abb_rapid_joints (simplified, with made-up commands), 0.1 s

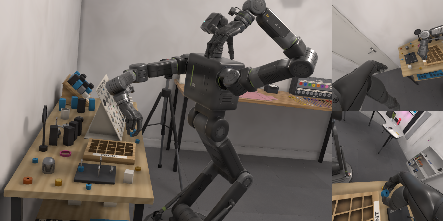R joints 81 -4 -85 47 114 -77 -76, 468 129 144, 0 0 -100, -54 84 0, 13, tips 13 30 125, 24 58 126, 6 58 126, -10 43 56, -22 42 51. L joints 34 120 15 107 122 -90 23, 262 391 551, 0 0 -100, -100 0 0, 96, tips 15 12 123, 21 -106 124, 4 -106 125, -13 -107 122, -28 -104 102. Torso joints 332. Base. Camera 1093 1487 690, -48 -83 -27, -88 46 14
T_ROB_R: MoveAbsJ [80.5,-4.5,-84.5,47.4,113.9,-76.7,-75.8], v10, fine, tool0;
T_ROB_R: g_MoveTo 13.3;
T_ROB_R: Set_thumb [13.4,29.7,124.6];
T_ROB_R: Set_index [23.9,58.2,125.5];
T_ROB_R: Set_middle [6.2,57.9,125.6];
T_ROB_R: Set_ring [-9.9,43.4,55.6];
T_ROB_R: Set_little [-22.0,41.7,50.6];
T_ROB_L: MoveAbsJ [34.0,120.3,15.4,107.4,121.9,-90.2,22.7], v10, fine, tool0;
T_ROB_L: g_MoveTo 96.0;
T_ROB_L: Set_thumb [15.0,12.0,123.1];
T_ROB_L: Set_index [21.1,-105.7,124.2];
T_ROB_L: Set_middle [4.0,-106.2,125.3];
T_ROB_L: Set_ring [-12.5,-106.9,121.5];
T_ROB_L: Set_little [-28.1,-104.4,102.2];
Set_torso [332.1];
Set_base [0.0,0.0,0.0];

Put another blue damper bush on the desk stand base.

T_ROB_R: MoveAbsJ [80.5,-4.3,-84.5,47.5,113.9,-76.8,-75.8], v200, fine, tool0;
T_ROB_R: g_MoveTo 0.3;
T_ROB_R: Set_thumb [15.2,42.9,121.3];
T_ROB_R: Set_index [22.7,51.7,123.4];
T_ROB_R: Set_middle [6.1,52.6,123.4];
T_ROB_R: Set_ring [-10.0,43.7,55.4];
T_ROB_R: Set_little [-21.3,40.9,51.3];
T_ROB_L: MoveAbsJ [33.9,120.4,15.5,107.5,122.0,-90.1,22.8], v400, fine, tool0;
Set_base [23.8,51.3,-4.6];
